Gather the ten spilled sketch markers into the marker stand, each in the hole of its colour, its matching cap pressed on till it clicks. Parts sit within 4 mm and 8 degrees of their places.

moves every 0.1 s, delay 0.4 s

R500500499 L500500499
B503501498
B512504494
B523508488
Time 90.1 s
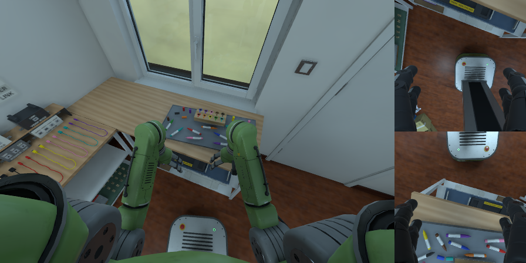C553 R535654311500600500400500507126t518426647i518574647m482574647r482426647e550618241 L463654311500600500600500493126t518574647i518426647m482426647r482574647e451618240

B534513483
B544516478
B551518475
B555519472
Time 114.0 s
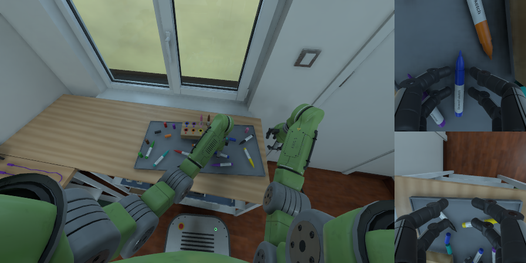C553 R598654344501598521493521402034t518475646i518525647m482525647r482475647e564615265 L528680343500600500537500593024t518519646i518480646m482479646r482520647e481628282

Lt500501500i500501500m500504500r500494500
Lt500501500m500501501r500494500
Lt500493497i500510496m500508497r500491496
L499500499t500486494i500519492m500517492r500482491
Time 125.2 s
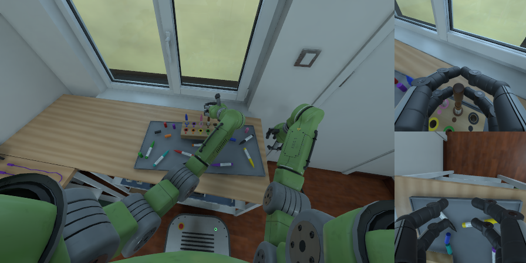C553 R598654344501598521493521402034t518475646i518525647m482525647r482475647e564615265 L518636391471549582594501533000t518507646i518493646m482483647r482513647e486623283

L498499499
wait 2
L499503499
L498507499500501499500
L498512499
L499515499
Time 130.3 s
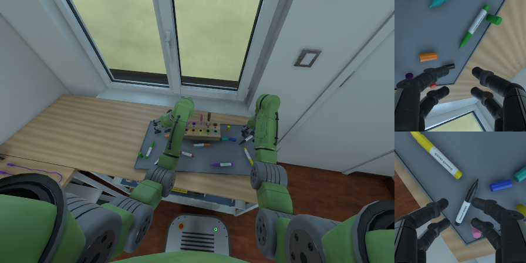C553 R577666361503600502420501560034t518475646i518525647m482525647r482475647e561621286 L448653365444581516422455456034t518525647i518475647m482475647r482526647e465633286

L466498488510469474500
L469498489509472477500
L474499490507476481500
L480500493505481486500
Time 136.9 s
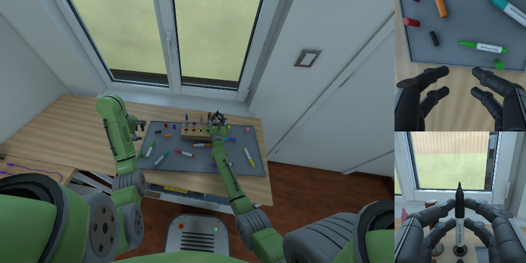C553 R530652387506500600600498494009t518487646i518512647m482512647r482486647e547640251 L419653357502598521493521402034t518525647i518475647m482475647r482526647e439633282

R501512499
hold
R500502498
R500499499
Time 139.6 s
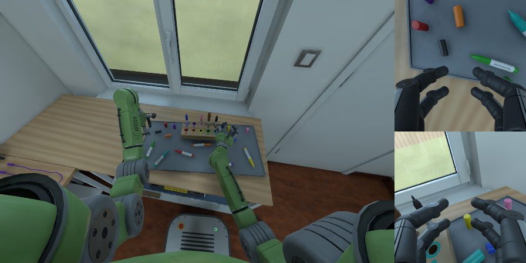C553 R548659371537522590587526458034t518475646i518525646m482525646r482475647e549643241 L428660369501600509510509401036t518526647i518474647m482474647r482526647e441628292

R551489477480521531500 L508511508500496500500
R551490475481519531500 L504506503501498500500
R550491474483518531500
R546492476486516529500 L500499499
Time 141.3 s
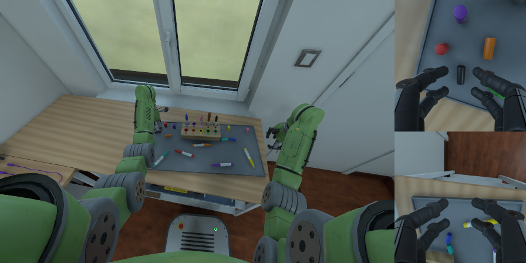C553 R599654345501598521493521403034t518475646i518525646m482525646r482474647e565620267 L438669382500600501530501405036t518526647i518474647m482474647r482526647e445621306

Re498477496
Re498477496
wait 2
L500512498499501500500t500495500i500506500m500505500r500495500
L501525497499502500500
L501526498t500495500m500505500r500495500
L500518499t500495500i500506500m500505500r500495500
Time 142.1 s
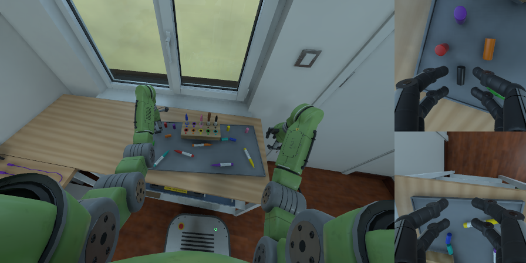C553 R599654345502598521493521403034t518475646i518525646m482525646r482474647e565620267 L438669382500600501530501405036t518526647i518474647m482474647r482526647e446621306

L500511499t500495500i500506500m500505500r500495500
L500505498t500495500i500506500m500505500r500495500
Lt500495500i500506500m500505500r500495500
Lt500495500i500506500m500505500r500495500
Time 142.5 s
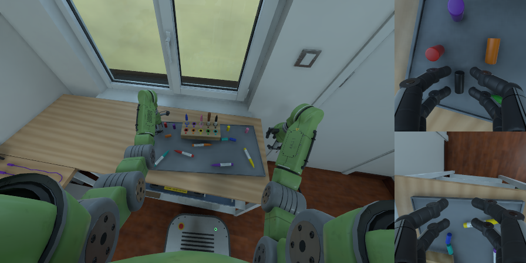C553 R599654345502598521493521403034t518475646i518525646m482525646r482474647e565620267 L438677382500600499528499404026t518521647i518479647m482478647r482522647e446623306

Lt500495500i500506500m500505500r500494500
Lt500495500i500506500m500501500r500499500
Lt500495500i500506500m500500499r500500499
L500500499t500495500i500506500
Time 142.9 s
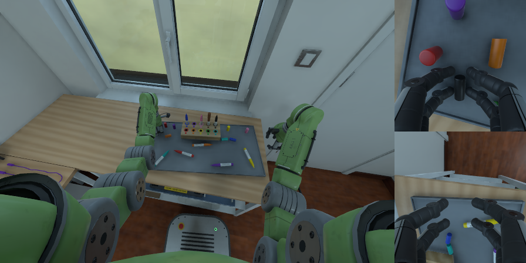C553 R599654345502598521493521403034t518475646i518525646m482525646r482474647e565620267 L438681382500600500528500404014t518515647i518485647m482483647r482516647e446624305

L500499499t500495500
L500493499t500497498i500506497m500508498r500492498
L501486499500502501500t500497497i500506496m500509497r500491497
L507478500498512505500t500498498i500505497m500507498r500493498
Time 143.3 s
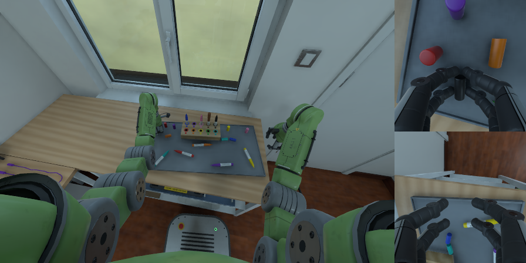C553 R599654345502598521493521403034t518475646i518525646m482525646r482474647e565620267 L438680382500600500528500404001t518509647i518492647m482484647r482516647e446624305

L514472502495523510500t500498499
L519471502493532514500
L522474501491537517500
L522475501489538519500
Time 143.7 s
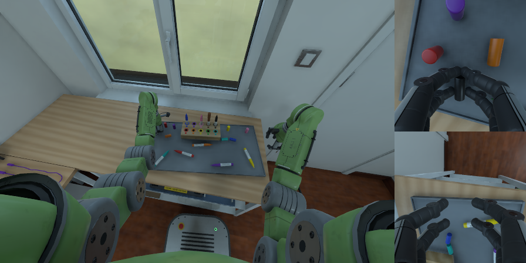C553 R599654345502598521493521403034t518475646i518525646m482525646r482474647e565620267 L439678382500600500527500404000t518507646i518495647m482485647r482515647e446624305

L522473501489537520500
L522472501489537520500
L522473501488537520500
L523474501487536520500
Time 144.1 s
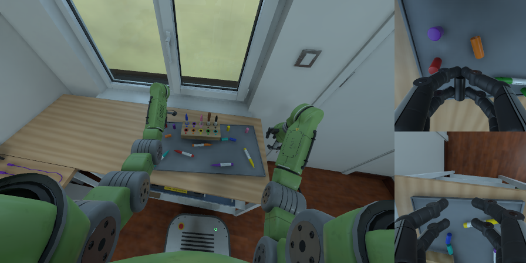C553 R599654345502598521493521403034t518475646i518525646m482525646r482474647e565620267 L446666383475597495478489403000t518508646i518495646m482485647r482515647e458615310

L524475500486535521500
L525478499486535522500
L526480499486534522500
L527483498485533523500
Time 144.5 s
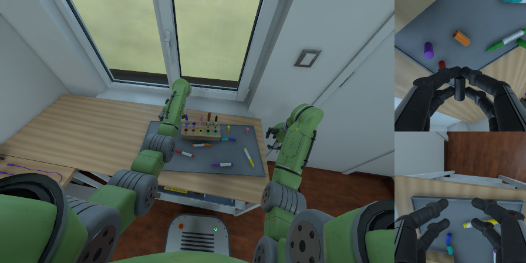C553 R599654345502598521493521403034t518475646i518525646m482525646r482474647e565620267 L454655384450587499442466426000t518508646i518495646m482485647r482515647e467611310

L529485497484532524500
Re500501501 L530488497484531526500e517503481
L531489497484530527500
L532492497484529528500
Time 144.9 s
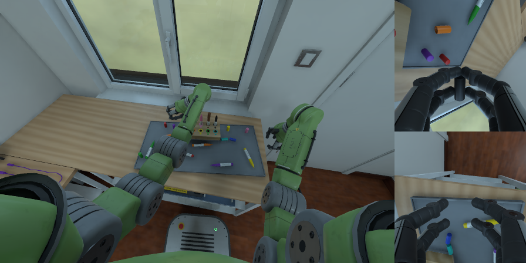C553 R599654345501598521493521403034t518475646i518525646m482525646r482474647e565620267 L464645385429568516431434472000t518508646i518495646m482485647r482515647e478610304

L534494496484528529500
L535496497485527530500
L536497497485527530500
L536499497485526530500
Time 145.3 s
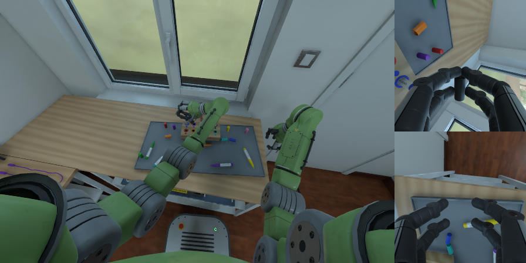C553 R599655345501598521493521403034t518475646i518525646m482525646r482474647e565621267 L477640385419545538459411519000t518508646i518495646m482485647r482515647e485613296

L537499498485526531500
L537499499486525532500
L537500499487525533500
L537501500488524534500
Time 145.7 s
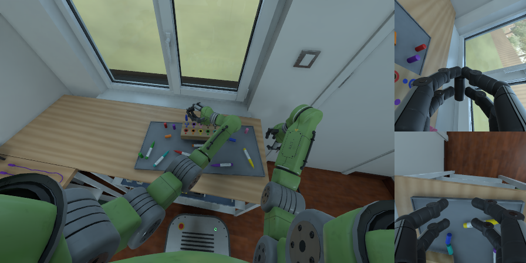C553 R599655345501598521493521403034t518475646i518525646m482525646r482474647e565621267 L493637385425522563513413547000t518508646i518495646m482485647r482515647e489618287

L536501500489523534500
L533503499491520530500
L527505500494517526500
L520506502496513519500t500498499i500503498
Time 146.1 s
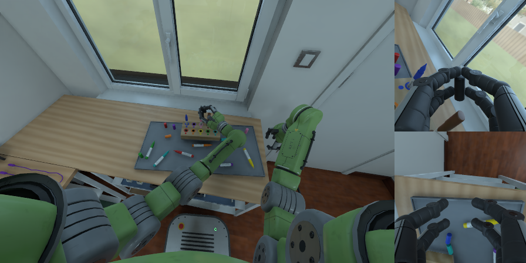C553 R599655345501598521493521403034t518475646i518525646m482525646r482474647e565621267 L510637385446508584567444548000t518508646i518495646m482485647r482515647e488622279

L513507504498509513500
L505504503499505507500
hold
L499499499t500498499i500504498
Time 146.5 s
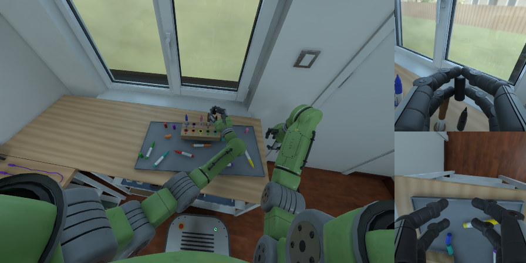C553 R599655345501598521493521403034t518475646i518525646m482525646r482474647e565621267 L527639386474501597596491526000t518508646i518495646m482485647r482515647e486624275

hold
L499500499
L498504499502500500500
L498508499504500500500
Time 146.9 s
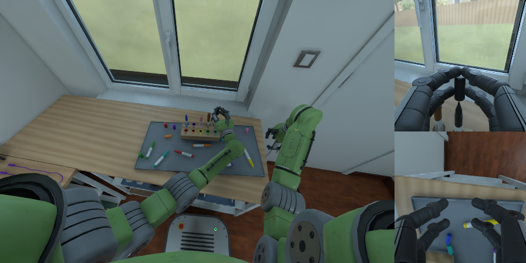C553 R599655345501598521493521403034t518475646i518525646m482525646r482474647e565621267 L530640387480500598598501520000t518507646i518494646m482485647r482515647e486624275

L498512499i500504499
L499514499
L499516499
L499516499
L498516499i500504498
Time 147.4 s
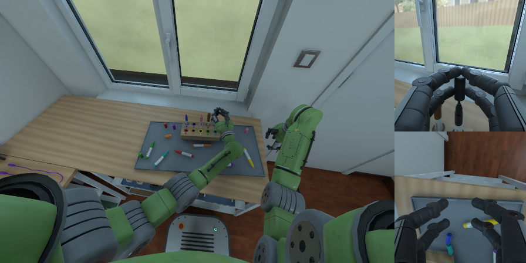C553 R599655345501598521493521403034t518475646i518525646m482525646r482474647e565621267 L530643387480497598598500520000t518508646i518495646m482485647r482515647e487626276

L497516498
L497514498
L497515498499500501500t500492496i500512494m500515494r500485494
L496515498t500486493i500520488m500523489r500476489
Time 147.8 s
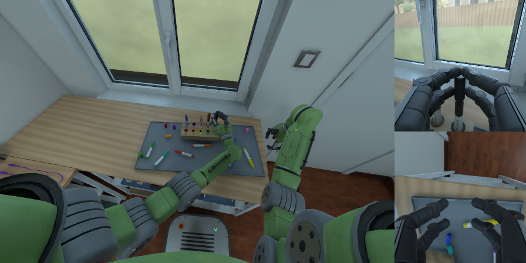C553 R599655345501598521493521403034t518475646i518525646m482525646r482474647e565621267 L530649387480497598598500520000t518508646i518495646m482485647r482515647e488626277

L496515499t500484492i500523487m500526488r500474487
hold
hold
L497506499t499486493i500522488m500524489r500475488
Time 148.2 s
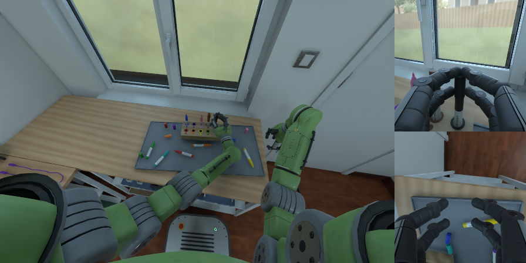C553 R599655345502598521493522403034t518475646i518525646m482525646r482474647e565621268 L530652388480495598598499520000t519507646i518495646m482485647r482515647e489627279

L498499499t499494496i500512493m500516493r500483492
L499496499t499508500i500494499m500501498r500499498
L499496498t499518501i500481501m500490500r500510500
L500496489t500518502i500479502m500488501r500512501
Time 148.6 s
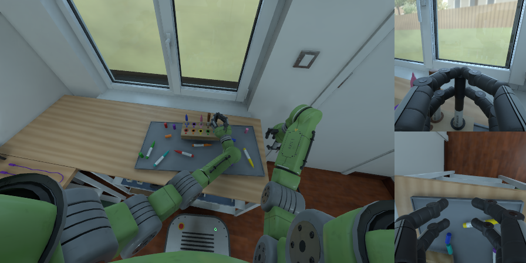C553 R599655346501598521493521403034t518475646i518525646m482525646r482474647e565621268 L530652388480494598598499520000t519506645i518495646m482486646r482514646e489627279

L502496478499499498500i500480502m500488501r500512501
L503499472493496492500i500491501m500494501r500506501
L502502469487491484500i500497500m500499500
L501504464481486477500r500499500
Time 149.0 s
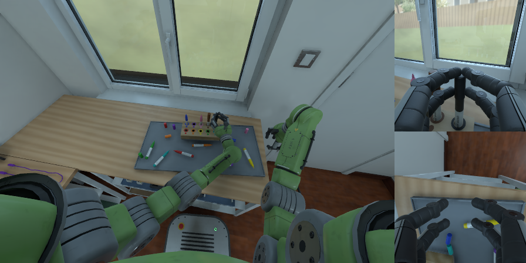C553 R599655345501598521493521403034t518475646i518525646m482525646r482474647e565621267 L530651387480497598598501520005t518513645i518492645m482483646r482515646e488627276

L499507460477484473500
L497507458476483470500
L495507457476482469500
L495508460477480470500
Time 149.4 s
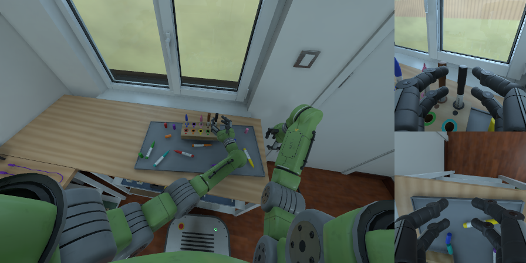C553 R599655345501598521493521403034t518475646i518525646m482525646r482474647e565621267 L531651376474509596596491526035t519525647i518474647m482473647r482526647e487627271

L497510463477479472500
L499512464476477473500
L501513464476476474500
L501513464475475475500
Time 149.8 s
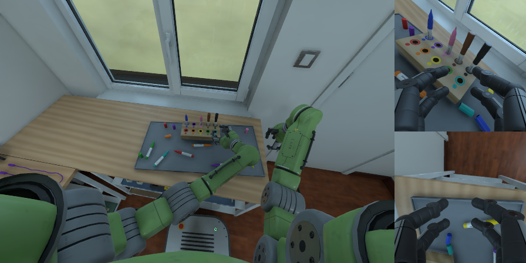C553 R598655345501598521493521403034t518475646i518525646m482525646r482474647e565621267 L529656358466552579577467555035t519525647i518474647m482474647r482525647e486622267

L500512465475476476500
L499510469477478479500
L499510474480482483500
L500511481485487488500
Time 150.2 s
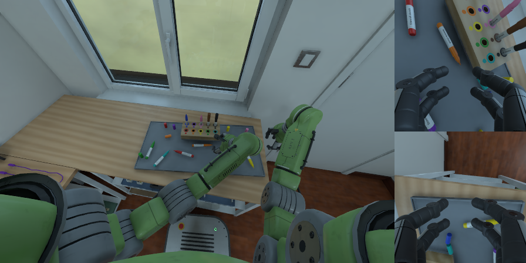C553 R599655345501598521493521403034t518475646i518525646m482525646r482474647e565621267 L530662342474585545541467585035t519525647i518474647m482474647r482525647e484619268

L499511487490491493500
L499507493495495497500
hold
hold
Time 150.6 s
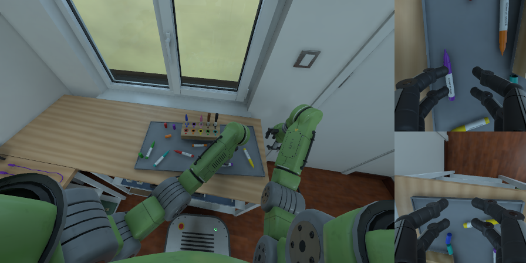C553 R599655345501598521493521403034t518475646i518525646m482525646r482474647e565621267 L531667328494599510505491599035t519525647i518474647m482474647r482525647e479620270

hold
hold
hold
L499500500
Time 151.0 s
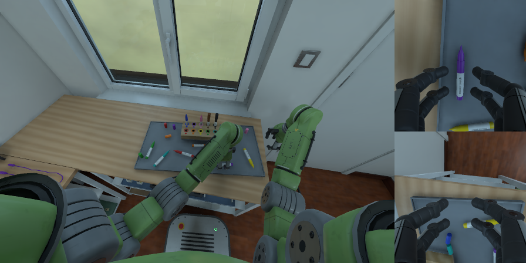C553 R599655345501598521493521403034t518475646i518525646m482525646r482474647e565621267 L531670324500600500496500600035t519525647i518474647m482474647r482525647e477622270

L498500500
hold
L499500499500500499500
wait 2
L499512499t500494500i500505500m500505500r500494500
L500525499
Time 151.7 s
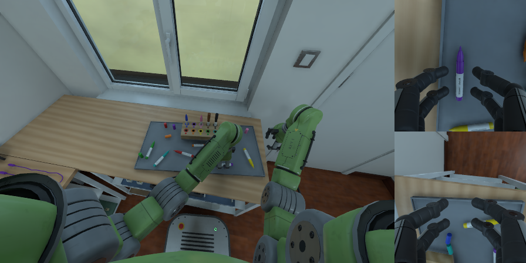C553 R599655345501598521493521403034t518475646i518525646m482525646r482474647e565621267 L531670324500600500496500600035t519525647i518474647m482474647r482525647e477622270

L500526499t500494500i500505500m500505500
L499519499500500500500t500494500i500505500m500505500r500494500
L499511499t500494500i500505500m500505500r500494500
L499505499t500494500i500505500m500505500r500494500
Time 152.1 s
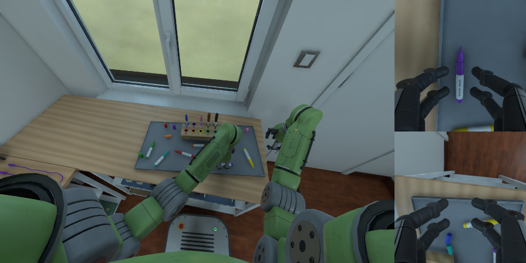C553 R599655345501598521493521403034t518475646i518525646m482525646r482474647e565621267 L531676324500600500496500600028t519521647i518477647m482477647r482522647e477625270

Lt500494500i500505500m500505500r500494500
L499500499t500494500i500505500m500505500r500494500
Lt500499500i500506500m500506500r500494500
Lt500496497i500507497m500506497r500494497
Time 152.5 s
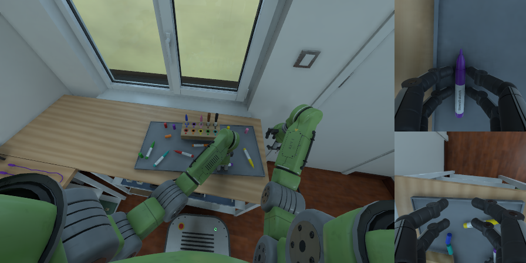C553 R599655345501598521493521403034t518475646i518525646m482525646r482474647e565621267 L531682324500600500496500600017t519515647i518482647m482482647r482516647e477627270

Lt500489495i500516493m500516493r500485493
Lt500482491i500523488m500523488r500476487
L499499499t500482491i500524488m500524488r500475486
L499493498r500475487
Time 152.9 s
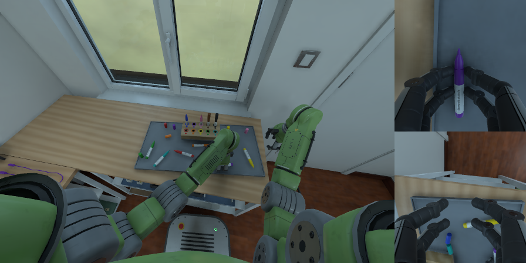C553 R599655345501598521493521403034t518475646i518525646m482525646r482474647e565621267 L531681324500600500496500600013t519512648i518483648m482485648r482513648e477627270

L498486500501501501500i500523489
L492478508507504504500r500476488
L485473518514508507500
L478472525521513511500
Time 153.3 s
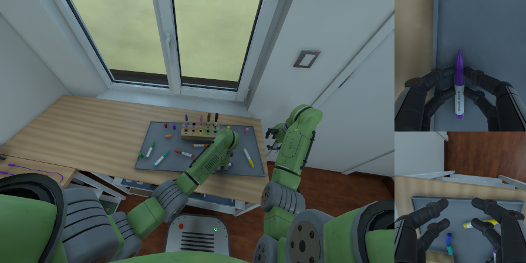C553 R599655345501598521493521403034t518475646i518525646m482525646r482474647e565621267 L531682324500600500496500600009t519511646i518486646m482486646r482512646e477627270

L473473529526516515500
R499499499 L470474532527517518500
L470476533526518520500
L471477535525519521500
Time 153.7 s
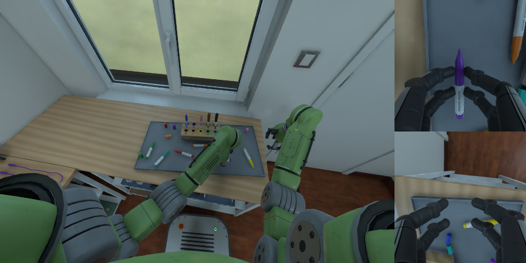C553 R599655345501598521493521403034t518475646i518525646m482525646r482474647e565621267 L525671332492598519508482598009t519511646i518485646m482486646r482512646e475624267

L471478536525519522500
L472480537525520523500
L474483538525521525500
L475489541526521526500
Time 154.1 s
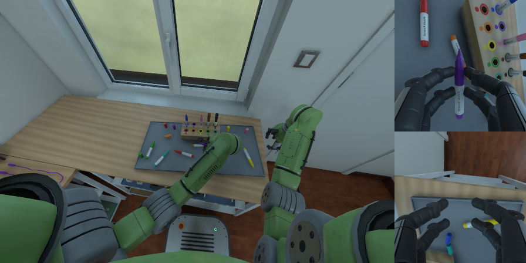C553 R599655345501598521493521403034t518475646i518525646m482525646r482474647e565621267 L514661345479582553537457582009t519511646i518485646m482486646r482512646e472626263

L478495543525521527500
L481498543524521527500
L484500541522521527500
L488502532518519526500
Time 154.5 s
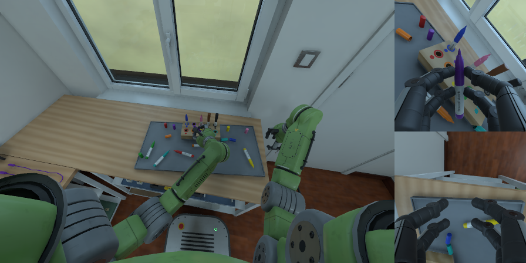C553 R599655345501598521493521403034t518475646i518525646m482525646r482474647e565621267 L503652363477549584573453548009t519511646i518485646m482486646r482512646e464631257

L492503523514516523500
L495505518510512517500
L497507514505508511500
L499505508502503505500
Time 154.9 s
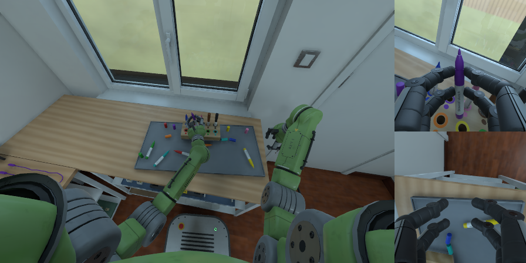C553 R599655345501598521493521403034t518475646i518525646m482525646r482474647e565621267 L496650381492513599597478511009t519511646i518485646m482486646r482512646e459638255

hold
hold
hold
hold
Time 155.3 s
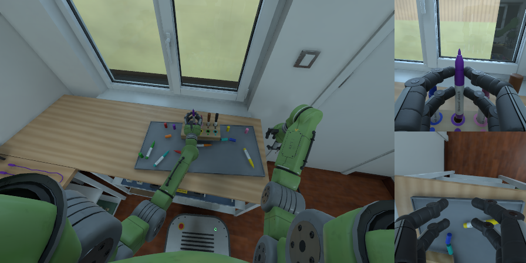C553 R599655345501598521493521403034t518475646i518525646m482525646r482474647e565621267 L495652389506501600600500494009t519511646i518485646m482486646r482512646e458641257

L499503499500501501500
L499507499500501502500
L499510499501500502500
L499511499
L500515499500500500500
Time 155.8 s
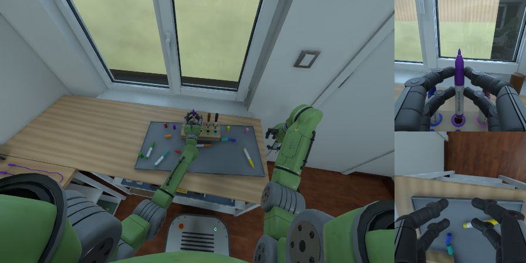C553 R599655345501598521493521403034t518475646i518525646m482525646r482474647e565621267 L495652389506500600600500494009t519511646i518485646m482486646r482512646e458642258

L500518500
L499516499
L499511499
L499506499
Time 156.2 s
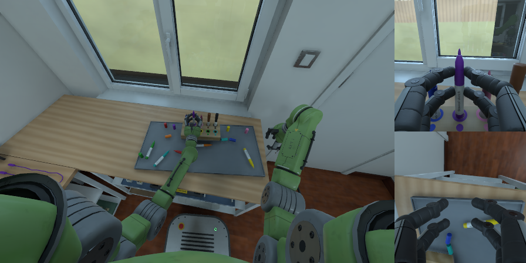C553 R599655345501598521493521403034t518475646i518525646m482525646r482474647e565621267 L495656389506500600600502494009t519511646i518485646m482486646r482512646e458643258

hold
hold
hold
Rt500499500i500501500m500501500r500499500 L500500499t500491496i500512495m500512495r500487494
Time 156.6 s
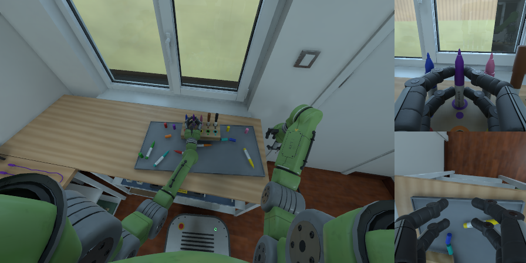C553 R599655345501598521493521403034t518475646i518525646m482525646r482474647e565621267 L495663389506500600600502494009t519511646i518485646m482486646r482512646e458645259

Lt501500500i500501500m500501500r500499500
Lt500501500i500499500m500499500r500501500
L499498497t500502500i500499500m500499500r500501500
L498497489t500502500i500498500m500498500r500502500
R498499501500499499500 L496495481t500502500i500498500m500498500r500502500
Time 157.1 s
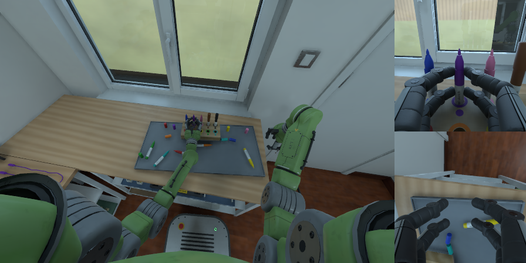C553 R599655345501598521493521403035t518474646i518526647m482526646r482474647e565621267 L495664389506500600600502494010t519511646i518485646m482486646r482512646e458645259

R494499509500496492500 L486486483496498499500t500509500i500492500m500492500r500509500
R490500517500493485500 L475478490491496499500t499511500i500491500m500491500r500510500
R488502522500491482500 L471478495486494499500i500494500m500493500
R487504523501491481500 L472483496481493498500i500497500r500505500
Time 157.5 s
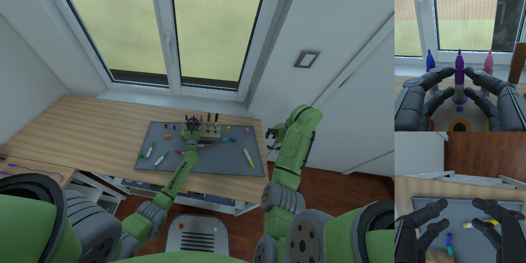C553 R599655345502598521493521403036t518474646i518526647m482526646r482474647e565621267 L495663386506500600600502494015t519514647i518483647m482484646r482514647e458645257

R488504523502492481500 L474485497479492497500
R487505526502490478500 L470485496476491497500e501468506
R484507531503487473500 L460484495470489495500
R480509535504484469500e488508501 L453484493467489493500e502477522
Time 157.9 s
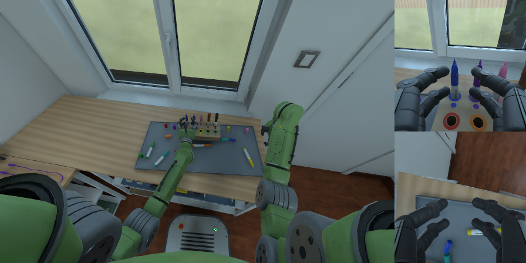C553 R596656353520596522508521402036t518474646i518526647m482526646r482474647e562622270 L485656382500516599600500500033t518525647i518475647m482476646r482524647e454638250

R479510536505483468500e481517501 L450487492467490491500e501486532
R481510533506484470500e489513500 L449488492467490490500e498487542
R484509528505485474500e492505497 L448489491467490489500e493484551
R488509521504487480500 L447489490469490488500e486480555
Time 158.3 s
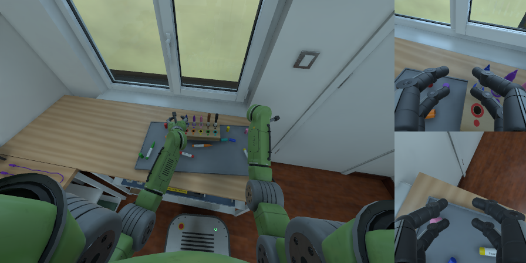C553 R590659366547583530531516406036t518474646i518526647m482526646r482474647e554626272 L469653380489553584599497515034t518525647i518475647m482475647r482525647e454624252

R492512513503491487500 L447494488469490486500e478475554
R496508507502495493500 L448496485475492488500
R499502502 L448498482486495493500
L455504477
